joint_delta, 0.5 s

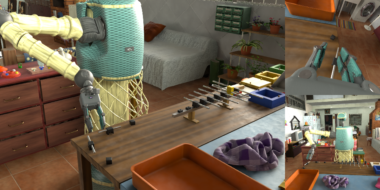R joints 131 69 25 123 29 44 91, 734 -444 104, 75 -8 -66, -11 -99 0, 42. Torso joints 635. Base. Camera 1850 -866 706, -80 47 -37, 50 87 0

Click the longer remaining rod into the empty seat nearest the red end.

R490521490477481481493500 B500500500
